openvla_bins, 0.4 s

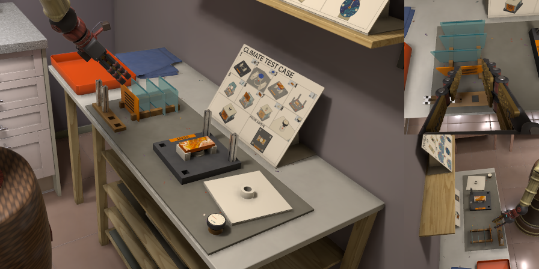R -283 -209 1568, 49 51 71, 52 48 -71, 39. Camera 836, 7 -85 -52

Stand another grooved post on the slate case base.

88 130 147 127 127 127 76
